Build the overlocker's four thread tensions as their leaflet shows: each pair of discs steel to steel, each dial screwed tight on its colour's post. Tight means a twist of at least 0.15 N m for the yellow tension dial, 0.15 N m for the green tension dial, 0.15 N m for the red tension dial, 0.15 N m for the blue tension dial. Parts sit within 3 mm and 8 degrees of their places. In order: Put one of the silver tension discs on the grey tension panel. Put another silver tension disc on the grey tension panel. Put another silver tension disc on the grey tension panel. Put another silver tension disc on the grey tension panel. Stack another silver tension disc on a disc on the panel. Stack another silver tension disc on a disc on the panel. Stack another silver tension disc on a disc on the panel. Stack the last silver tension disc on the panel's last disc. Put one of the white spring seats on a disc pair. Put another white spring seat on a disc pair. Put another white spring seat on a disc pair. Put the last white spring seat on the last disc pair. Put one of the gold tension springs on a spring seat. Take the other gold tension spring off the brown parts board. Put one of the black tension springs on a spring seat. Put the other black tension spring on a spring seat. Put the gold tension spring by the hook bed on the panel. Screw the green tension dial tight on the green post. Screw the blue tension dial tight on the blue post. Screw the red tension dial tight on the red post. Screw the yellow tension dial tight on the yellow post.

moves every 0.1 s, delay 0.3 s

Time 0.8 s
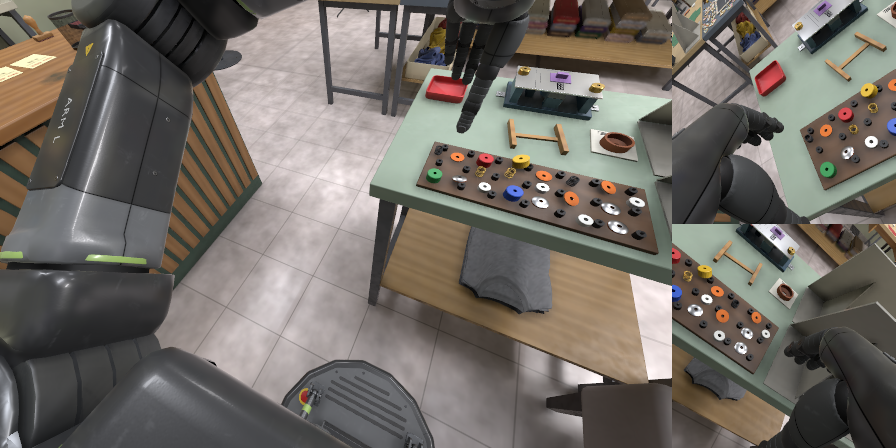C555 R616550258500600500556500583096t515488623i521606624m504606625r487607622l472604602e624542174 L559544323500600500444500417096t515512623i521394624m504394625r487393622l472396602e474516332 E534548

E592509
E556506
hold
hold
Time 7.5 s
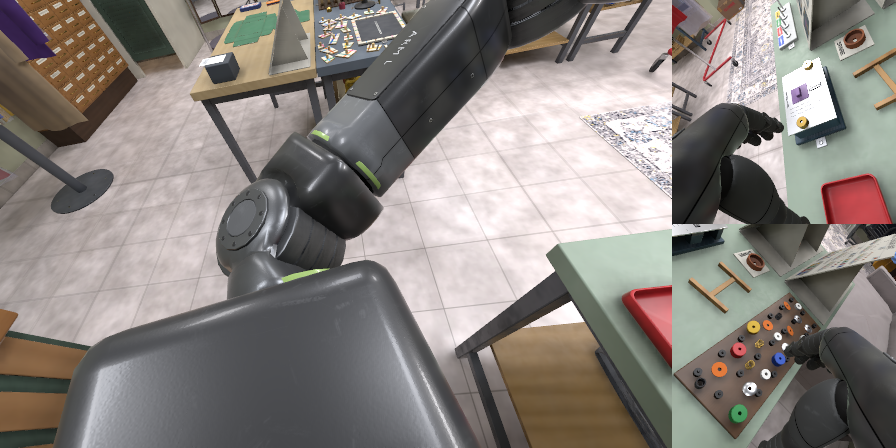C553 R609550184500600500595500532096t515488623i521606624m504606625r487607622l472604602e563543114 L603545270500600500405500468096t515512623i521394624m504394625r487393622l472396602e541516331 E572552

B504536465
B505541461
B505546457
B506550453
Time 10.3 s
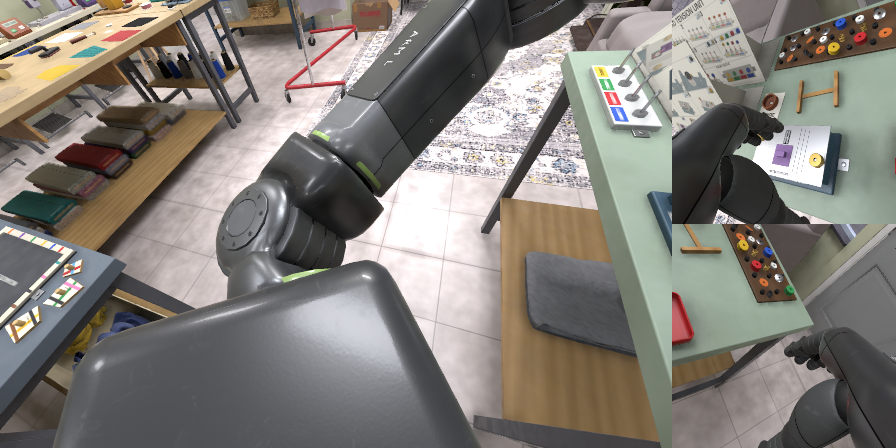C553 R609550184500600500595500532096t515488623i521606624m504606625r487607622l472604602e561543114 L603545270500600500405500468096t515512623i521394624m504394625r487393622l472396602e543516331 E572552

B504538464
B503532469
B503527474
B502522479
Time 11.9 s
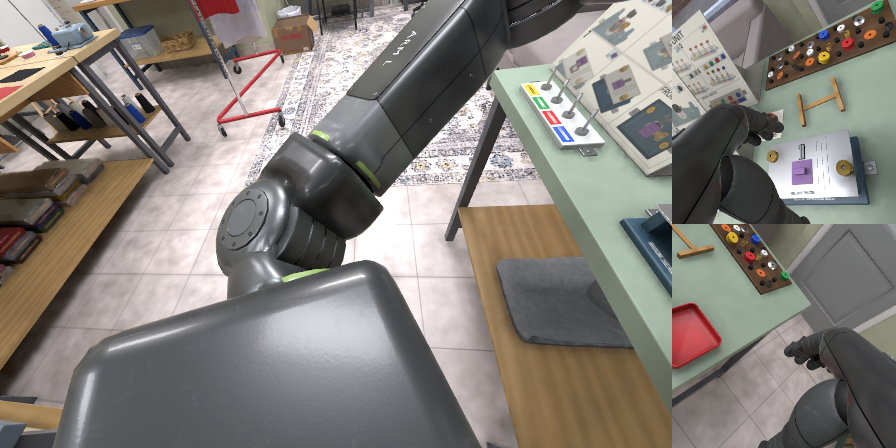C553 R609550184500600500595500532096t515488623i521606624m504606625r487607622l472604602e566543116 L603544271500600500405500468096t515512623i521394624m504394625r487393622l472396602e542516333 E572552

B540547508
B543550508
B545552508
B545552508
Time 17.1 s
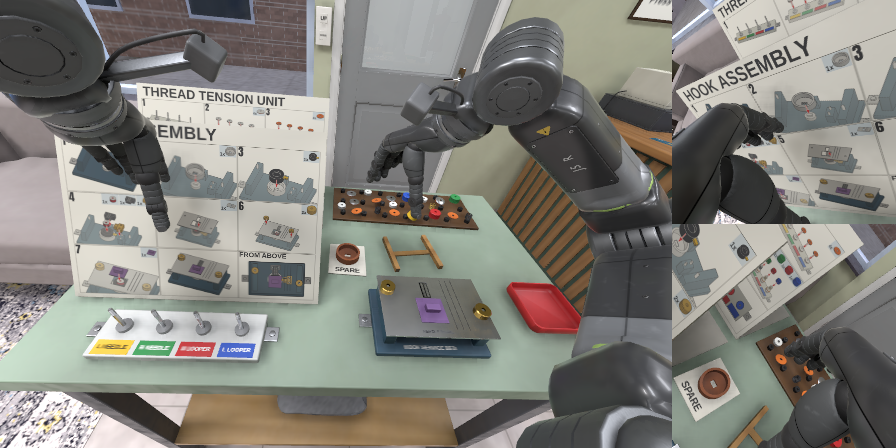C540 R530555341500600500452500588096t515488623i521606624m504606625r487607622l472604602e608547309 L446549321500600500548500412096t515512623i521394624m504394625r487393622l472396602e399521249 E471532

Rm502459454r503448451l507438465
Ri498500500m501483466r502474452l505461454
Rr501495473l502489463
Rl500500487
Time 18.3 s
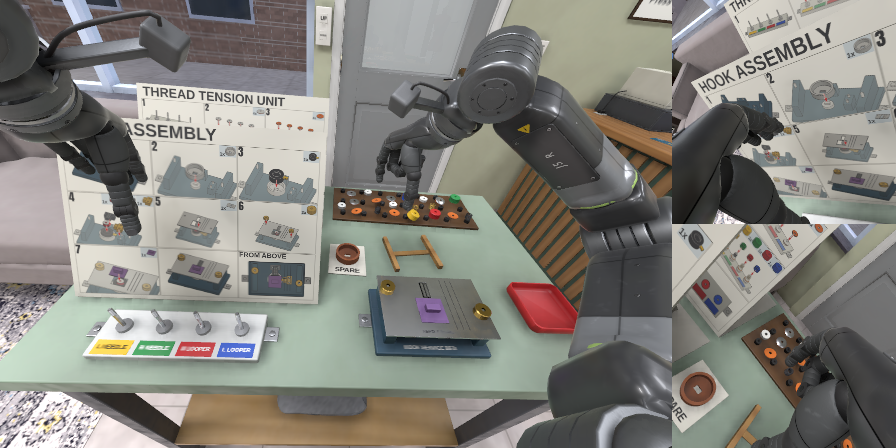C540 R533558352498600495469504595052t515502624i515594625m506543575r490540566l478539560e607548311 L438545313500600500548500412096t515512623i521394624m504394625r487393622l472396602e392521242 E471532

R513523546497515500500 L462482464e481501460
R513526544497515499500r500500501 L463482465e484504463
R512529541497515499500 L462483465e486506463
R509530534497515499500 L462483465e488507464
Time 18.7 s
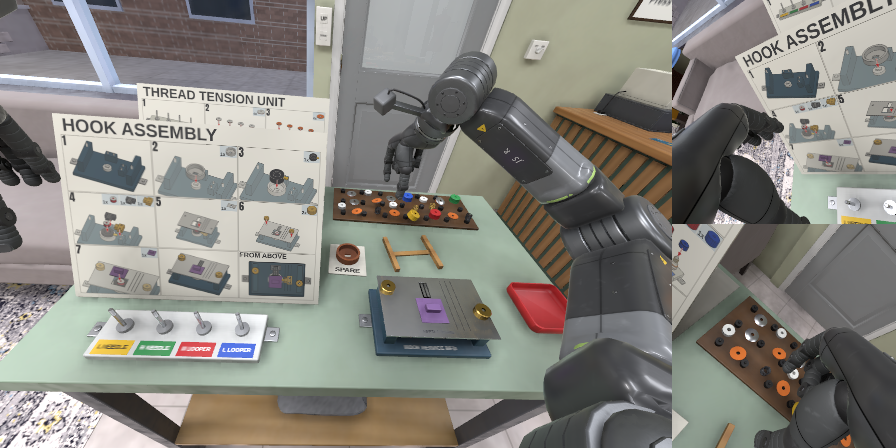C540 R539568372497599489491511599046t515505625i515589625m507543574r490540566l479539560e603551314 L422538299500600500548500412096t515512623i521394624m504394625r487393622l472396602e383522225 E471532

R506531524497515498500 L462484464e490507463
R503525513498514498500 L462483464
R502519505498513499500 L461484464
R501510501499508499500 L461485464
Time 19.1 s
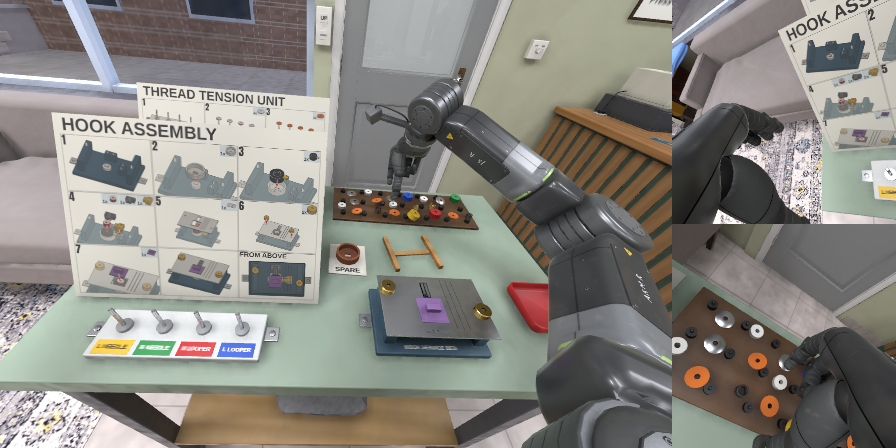C540 R543581386496599484513517598049t515503624i515591625m507543575r490540566l479539560e598554318 L406531284500600500547500412096t515512623i521394624m504394625r487393622l472396602e378525209 E471532

R500503499499503499500 L461486464
L465488468
L471492472
L478497479
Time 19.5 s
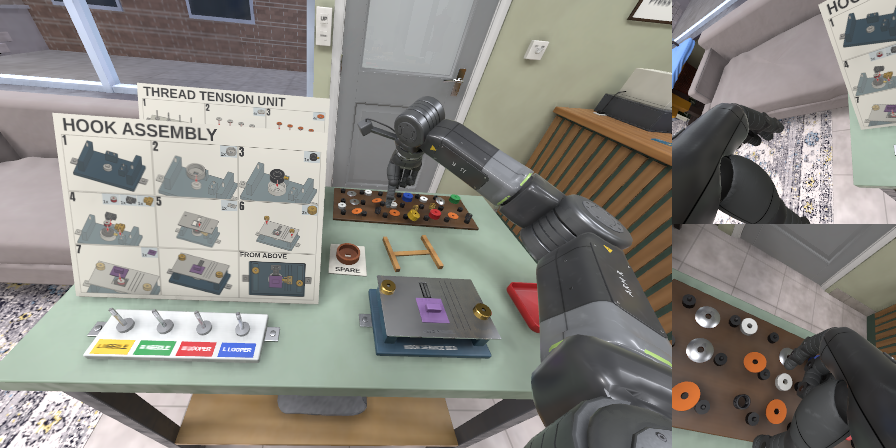C540 R544587388495598482525519595049t515503624i515591625m507543575r490540566l479539560e596555320 L391526271500600500548500412096t515512623i521394624m504394625r487393622l472396602e376528198 E471532

L486501486
L493502492
L498500497
hold
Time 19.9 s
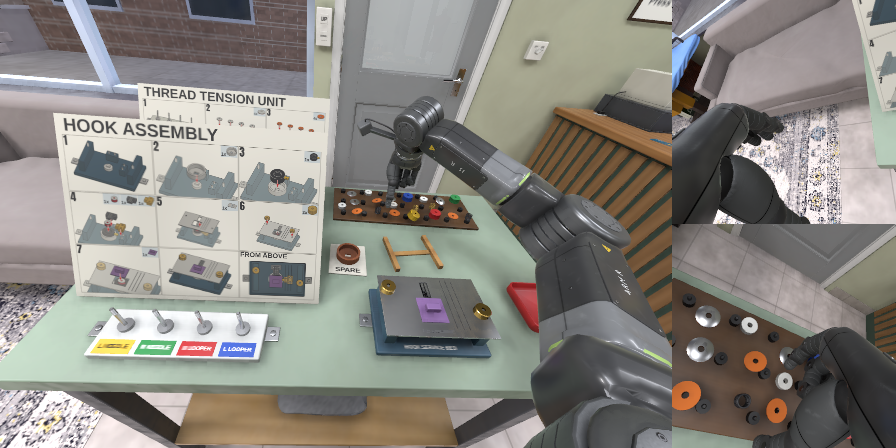C540 R544587388495598481526519595049t515503624i515591625m507543575r490540566l479539560e595555320 L380523261500600500548500412096t515512623i521394624m504394625r487393622l472396602e375532190 E471532

hold
hold
hold
hold
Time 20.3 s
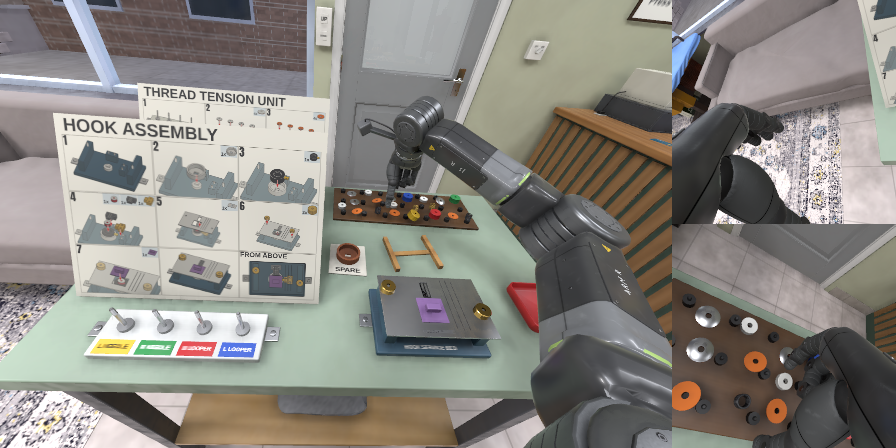C540 R544587388495598481525519595049t515503624i515591625m507543575r490540566l479539560e595555320 L379524260500600500548500412096t515512623i521394624m504394625r487393622l472396602e375533188 E471532

R500498499 L501498498
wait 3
R501504498
R501509498501500501500
R501513499
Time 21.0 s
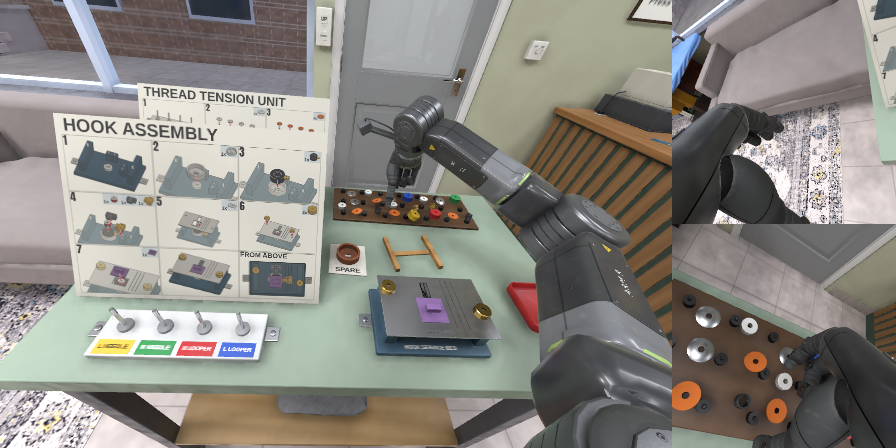C540 R544587388495598481525519595049t515503624i515591625m507543575r490540566l479539560e595555320 L379524260500600500548500412096t515512623i521394624m504394625r487393622l472396602e375533188 E471532

R500513499
R500511499
R500509499
R500505499 L500499499
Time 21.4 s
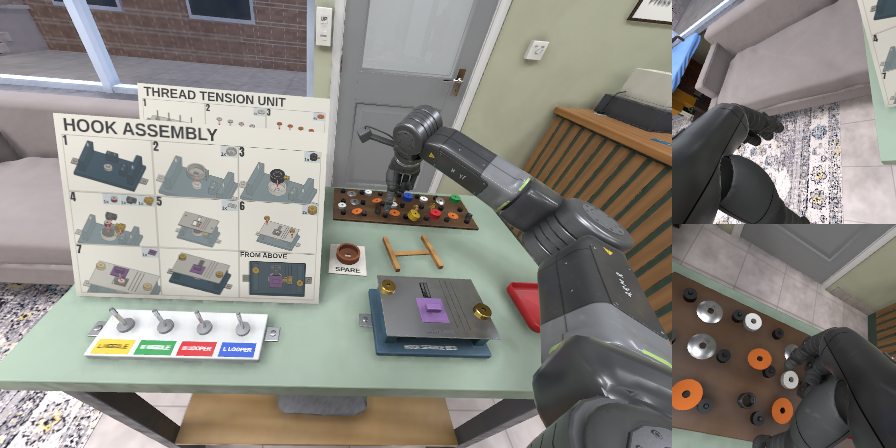C540 R544592388495598482525519595049t515503624i515591625m507543575r490540566l479539560e597557319 L379523260500600500548500412096t515512623i521394624m504394625r487393622l472396602e375533188 E471532

R501502499
R503501496
R505501494
R507501492
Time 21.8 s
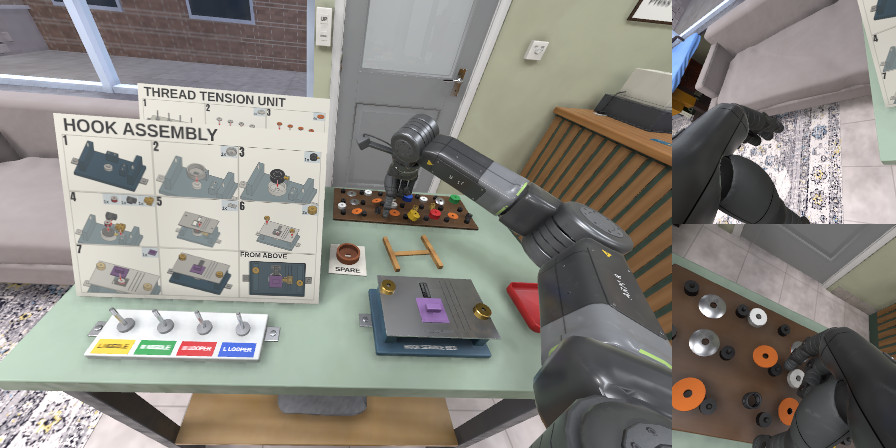C540 R544594388495598483525518595049t515503624i515590625m507543575r490540566l479539560e597558319 L379524260500600500548500412096t515512623i521394624m504394625r487393622l472396602e375533188 E471532

R508501492i499498500
R506501494i499497501
R503499497
R501492499i499497501
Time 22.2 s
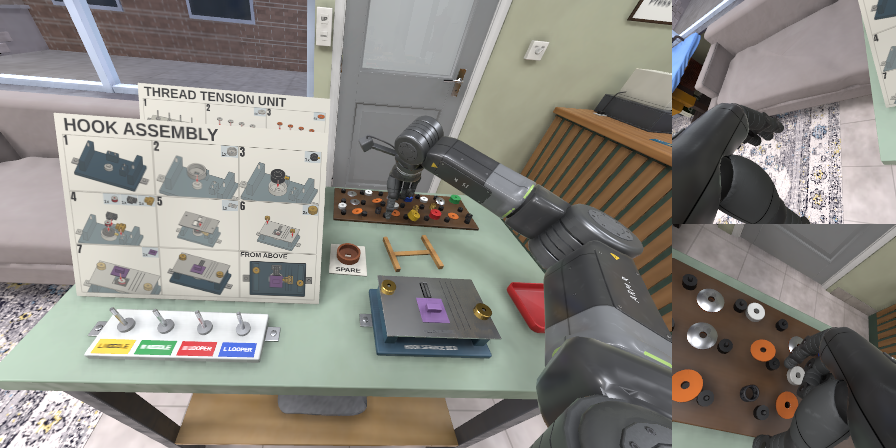C540 R546594385495598483525518595049t515503624i516592625m507543575r490540566l479539560e600557317 L379524260500600500548500412096t515512623i521394624m504394625r487393622l472396602e375533188 E471532

R500486500i499497500
R500487500i500499500
Ri500501499
R500498499
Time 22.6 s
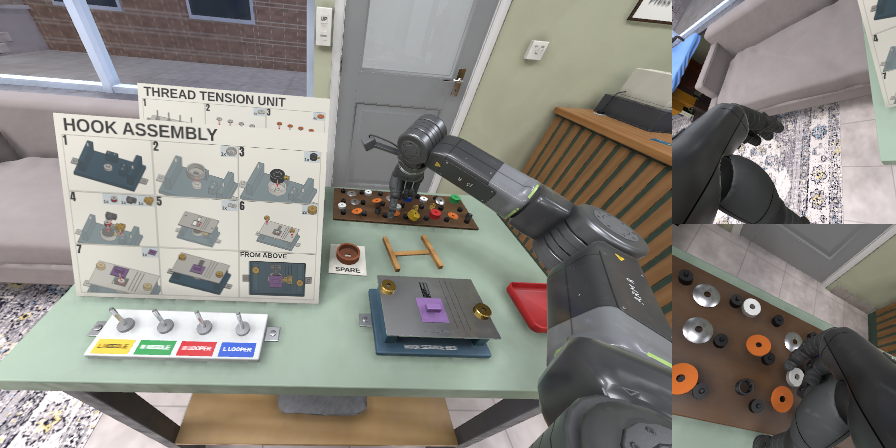C540 R546592385495598482525518595048t515503624i515590626m507543575r490540566l479539560e600557317 L379524260500600500548500412096t515512623i521394624m504394625r487393622l472396602e375533188 E471532

hold
R500499500t499501499i500498496
R502498507503501499500t500505494i500492488
R504498515505501498500t500511486i501488483
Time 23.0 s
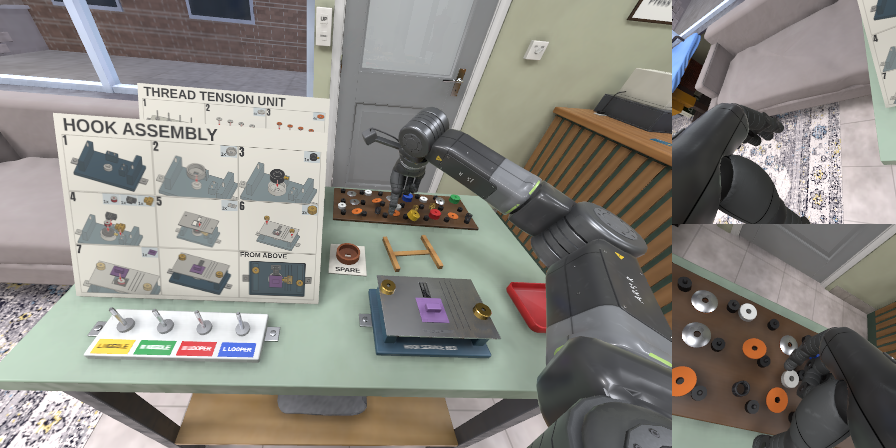C540 R546590385495598482525519595048t515503624i515590625m507543575r490540566l479539560e599556317 L379523260500600500548500412096t515512623i521394624m504394625r487393622l472396602e375533188 E471532

R505498524506501498500t501511484i502490487
R507500530507501498500t501510488i502491494
R507503530507501498500i501497498
R506506525507500498500t500503498i500496500
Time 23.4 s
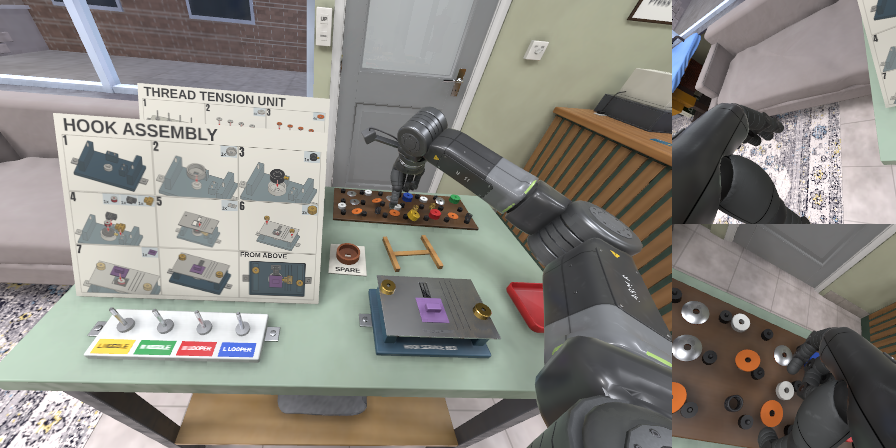C540 R548590392497599488527513595031t516514612i516577609m507543575r490540566l479539560e597557319 L379523260500600500548500412096t515512623i521394624m504394625r487393622l472396602e375533188 E471532

R504508515506500498500t500503499i500499499
R502509505505501498500t500504499i500495499m500500499r500500499l500500499
R501506500504501499500t500501500i500499500m499500500r500501500
Rt500501500i500497500r500500499
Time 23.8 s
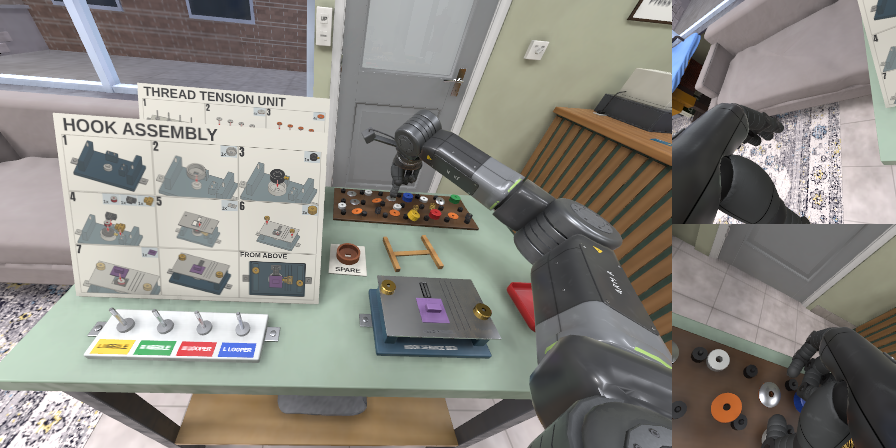C540 R550593403499600496528504596023t516519607i517572608m507543575r490540566l479539560e594558320 L379524260500600500548500412096t515512623i521394624m504394625r487393622l472396602e375533188 E471532

Rt501507498i501492497m500500497r500500498l500500498
Rt501501500i500501500m500501500r500500501l500500501
R500500499r500500501l500500501
R500506499t500497501m500500502
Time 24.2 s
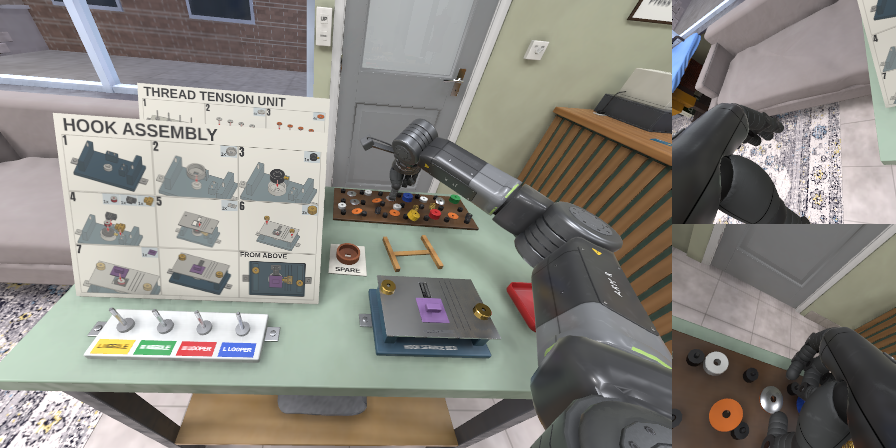C540 R550595403500600500528500596020t516521606i517570607m506543574r490540566l479539559e595559320 L379523260500600500548500412096t515512623i521394624m504394625r487393622l472396602e375533188 E471532

R500513500500500501500
R500514500
R501510499
R501506499
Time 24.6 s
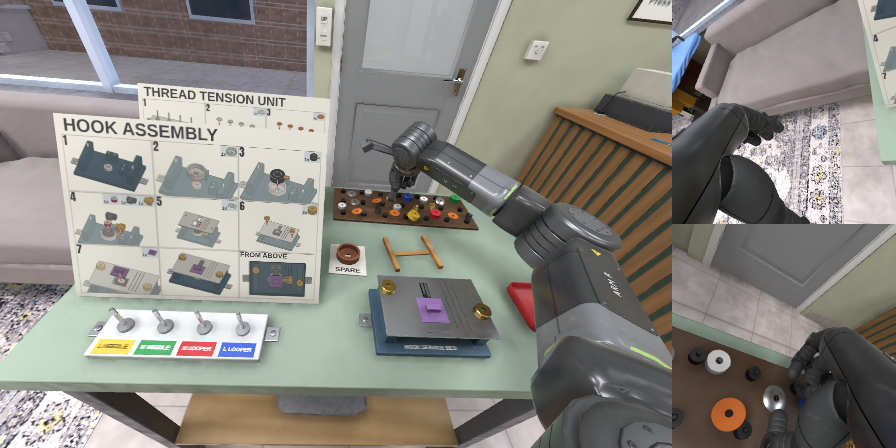C540 R550597403500600500528500596020t517523606i517571607m506544574r490540566l478539560e595559320 L379523260500600500548500412096t515512623i521394624m504394625r487393622l472396602e375533188 E471532

R500504499
hold
hold
Ri500501501
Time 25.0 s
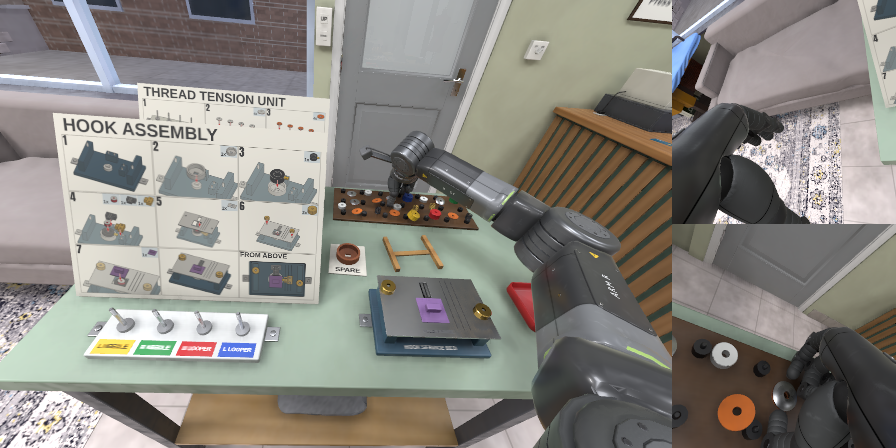C540 R550601403499600500529500596020t517522606i517571607m506543574r490540566l478539560e596561320 L379523260500600500548500412096t515512623i521394624m504394625r487393622l472396602e375533188 E471532

hold
Rt500502500i500498501
Rt500505500i500496501
hold
Ri500496501
Ri500496501
Ri500496501
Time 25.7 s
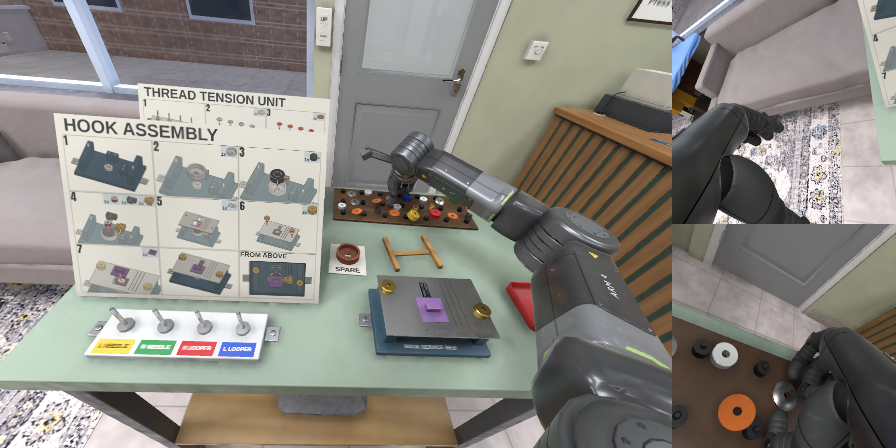C540 R550601404499600500529500596017t517525606i517570607m506543574r490540566l478539560e596561320 L379524260500600500548500412096t515512623i521394624m504394625r487393622l472396602e375533188 E471532

Rt501502500i501495500
Rt501502500
Rt501503500i501495500
Rt500499500i500499500
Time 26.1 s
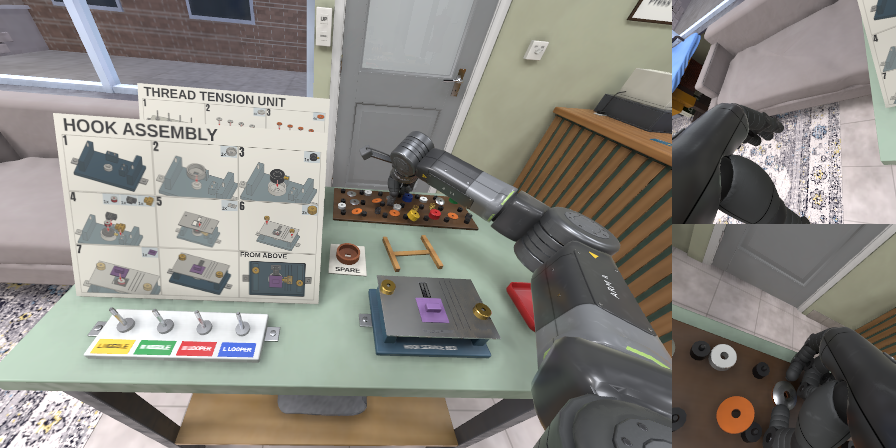C540 R550601404499600501529500596013t517528606i517569607m506543574r490540566l478539560e595561320 L379524260500600500548500412096t515512623i521394624m504394625r487393622l472396602e375533188 E471532

Rt500501499i500497499m500500498r500500498l501500498
Rm500500497r500500497
Rm500500497l501500497
R500498498m500500497r500500497
R499493497m500500497r500500497l500500497
R499483494500499500500t500502500m500500497
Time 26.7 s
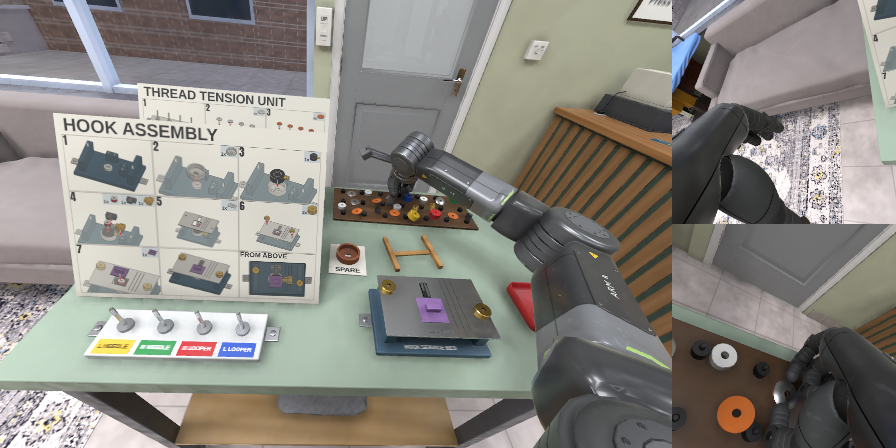C540 R550601404499600500529500596012t517528606i517567607m506543572r490540564l479539558e595561320 L379524260500600500548500412096t515512623i521394624m504394625r487393622l472396602e375533188 E471532

R499473489500498500500
R497468478500497500500m500500498r500501498l500501499
R496467466500497500500
R494466455500497500500
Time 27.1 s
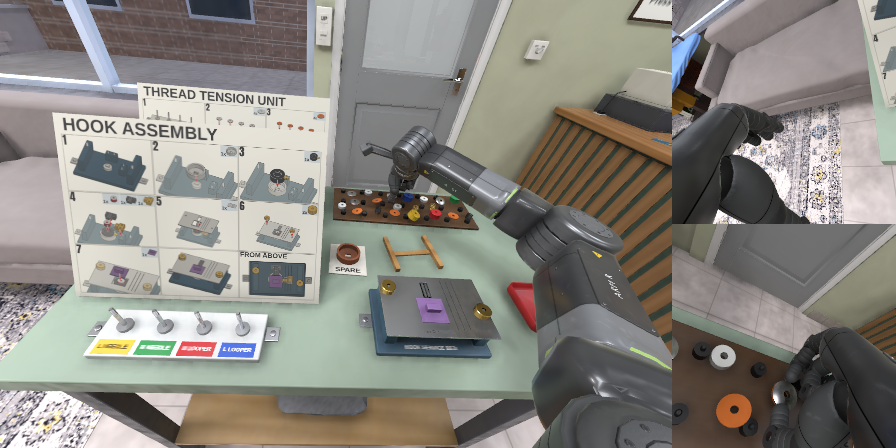C540 R550595401500600500527500596012t517528606i517566607m506543568r490540561l479539555e597559319 L379523260500600500548500412096t515512623i521394624m504394625r487393622l472396602e375533188 E471532

R492466448500497500500
R490468444499497500500
R489470444499497500500
R486473444499497500500
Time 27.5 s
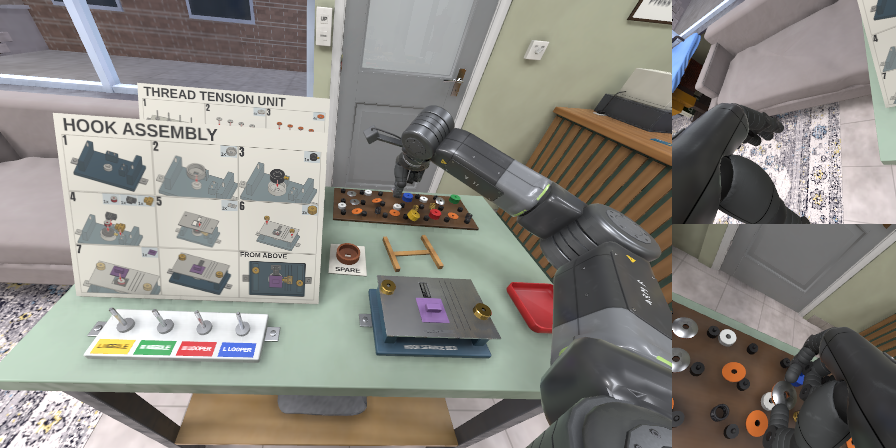C540 R547581384500600501523499597012t517528606i517566607m506543567r490541559l478540554e604555314 L379523260500600500548500412096t515512623i521394624m504394625r487393622l472396602e375533188 E471532

R483474443499497500500e500490500
R480477444e495489505
R477480444499497500500e488486509
R473483446499497500500e483476511
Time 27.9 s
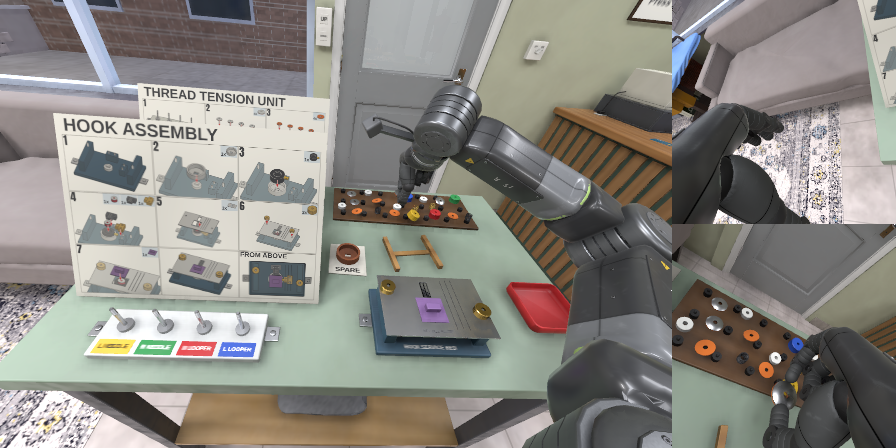C540 R541569360499600501519499598012t517528606i517566607m506543567r490541559l478540554e606551312 L379523260500600500548500412096t515512623i521394624m504394625r487393622l472396602e375533188 E471532

R469486447498497500500e481463510 Le500501499
R465489449498497500500e473456510
R461493451499497500500e464454511
R456497454499497500500e455451510
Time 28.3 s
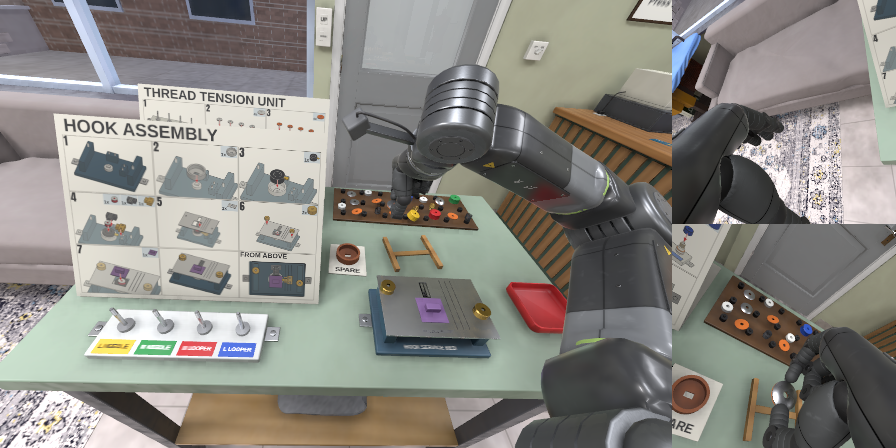C540 R531563340499600501515499599012t517528606i517566607m506543567r490541559l478540554e603546315 L379524260500600500548500412096t515512623i521394624m504394625r487393622l472396602e375533188 E471532

R453501457499497500500e449445503
R449506461499497500500e444442495
R448510466499497500500e440445488
R446513472e435461490
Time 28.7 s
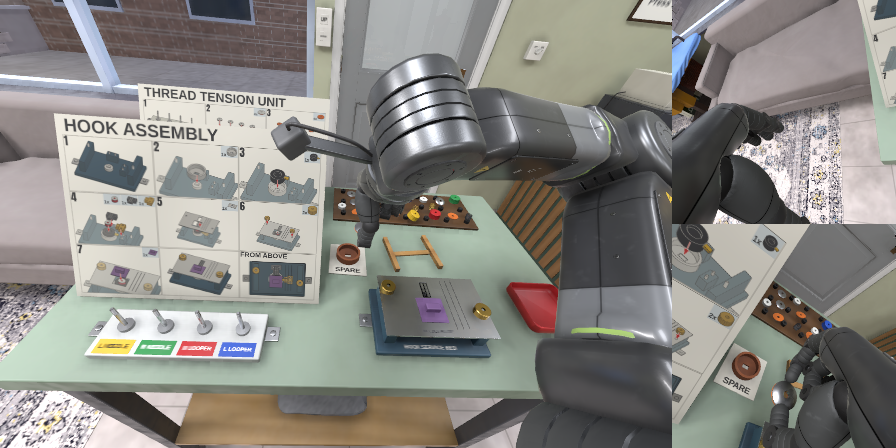C540 R511561318500600501510499599012t517528606i517566607m506543567r490541559l478540554e583520319 L379524260500600500548500412096t515512623i521394624m504394625r487393622l472396602e375533188 E471532

R445516476499498501500e431480495
R444521480499497501500e431495498
R444523484500497501500e434503497
R448524488500497501500e441509496
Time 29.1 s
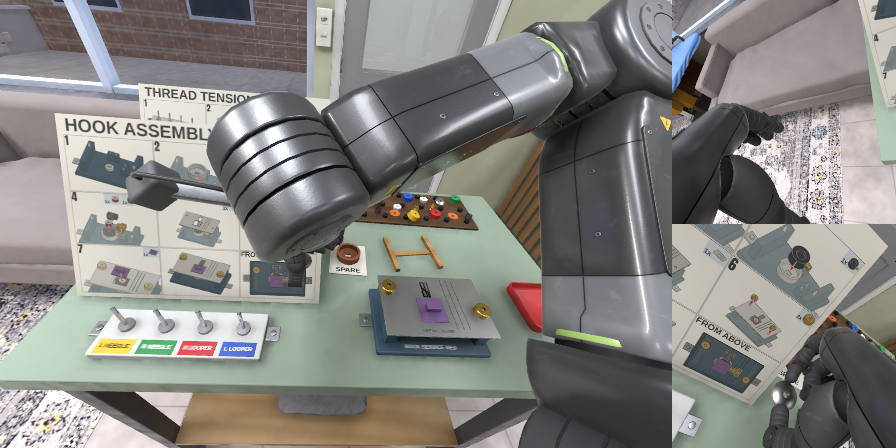C540 R489567305501600500507500600012t517528606i517566607m506543567r490541559l478540554e555503316 L379524260500600500548500412096t515512623i521394624m504394625r487393622l472396602e375533188 E471532

R453523492500497501500e450512495
R463521495500497501500e463513497
R472519497500497501500e471513497
R483514499500497501500
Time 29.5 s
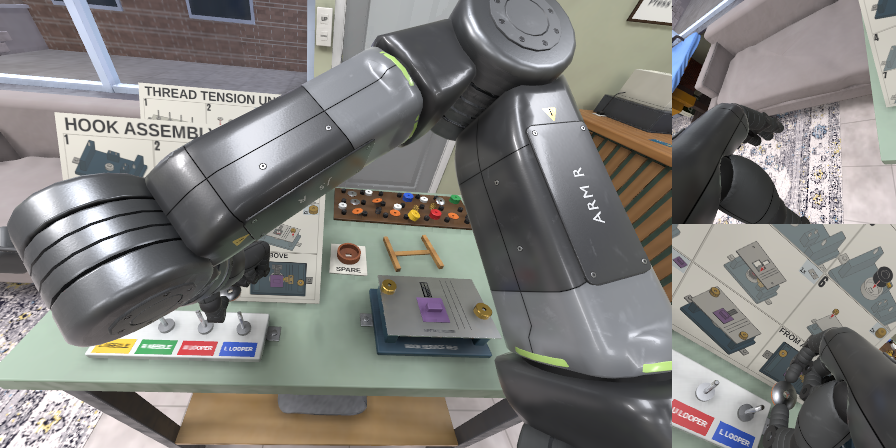C540 R469576300501600500503500600012t517528606i517566607m506543567r490541559l478540554e535505315 L379524260500600500548500412096t515512623i521394624m504394625r487393622l472396602e376533188 E471532

R492510500500497501500t500503499i500498500m500501499r500501499l500500499
R498505500t500502499m500501500r500501500
Rl501500500
Rt500502499m500500501r500500501
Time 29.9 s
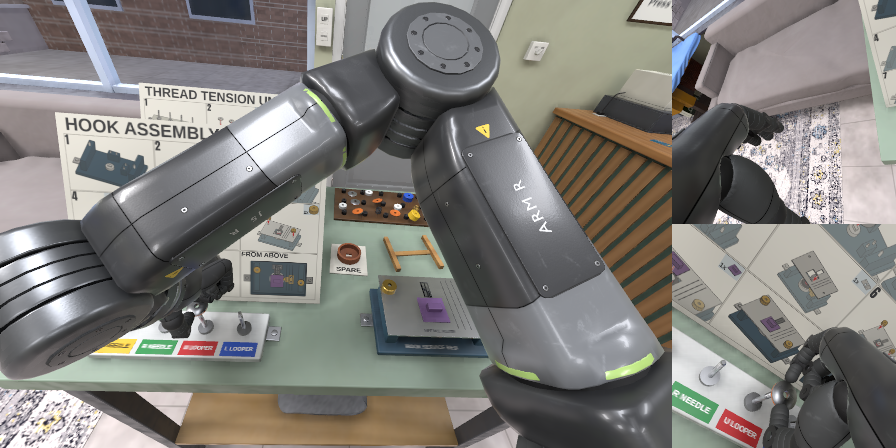C540 R458584300500600500499500600012t517528606i517566607m506544567r490541559l478540554e522510314 L379524260500600500548500412096t515512623i521394624m504394625r487393622l472396602e376532188 E471532

hold
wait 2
R502499500
hold
R502499500
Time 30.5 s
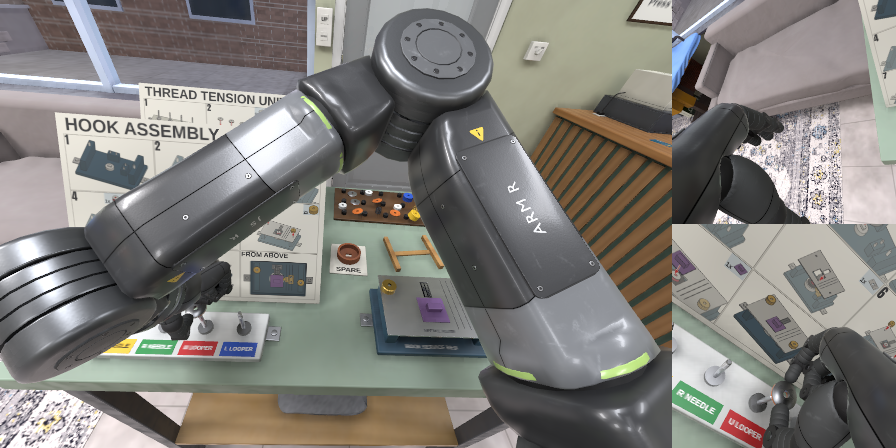C540 R458585300500600500498500600012t517528606i517566608m506544567r490542560l479540554e521510314 L379524260500600500548500412096t515512623i521394624m504394625r487393622l472396602e376532188 E471532

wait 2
R500500501
R500502502
R500504501
R501504500
R501504499
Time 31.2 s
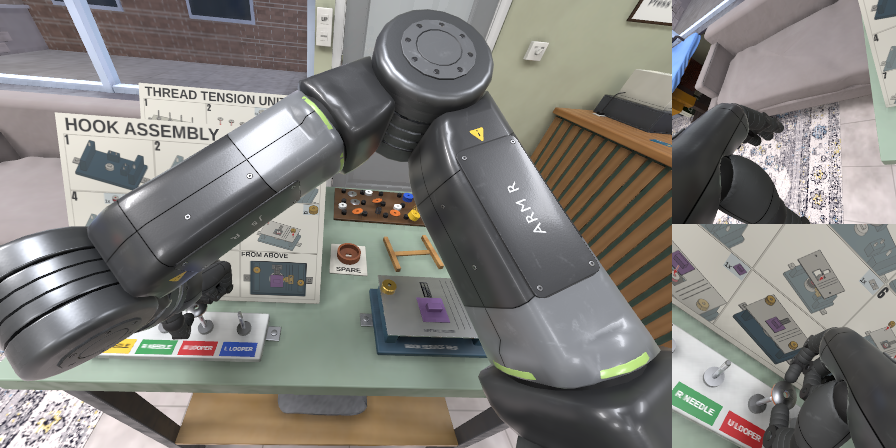C540 R457585300500600500498500600012t517528606i517566608m506544567r490542560l479540554e522511314 L379524260500600500548500412096t515512623i521394624m504394625r487393622l472396602e376532188 E471532

R501505499
R501509500
R502512500
R502513500
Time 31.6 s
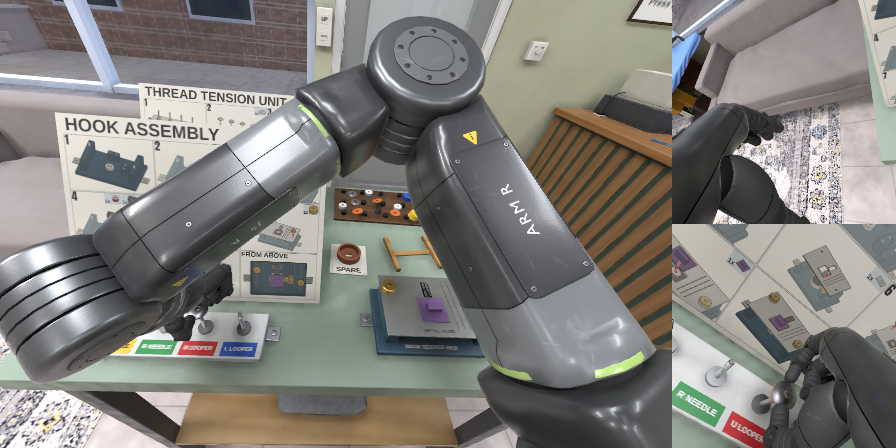C540 R457587300500600500498500600012t517528606i517566608m506544567r490542560l479540554e521512314 L379524260500600500548500412096t515512623i521394624m504394625r487393622l472396602e376532188 E471532

R501512500
R501512499
R501512499
R501509500
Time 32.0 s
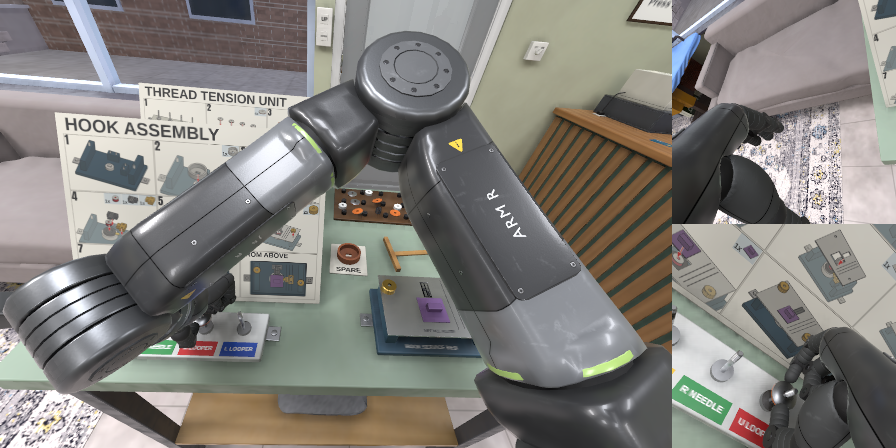C540 R457593300500600500498500600012t517528606i517566608m506544567r490542560l479540554e519515315 L379524260500600500548500412096t515512623i521394624m504394625r487393622l472396602e376532188 E471532

R501505500
hold
hold
hold
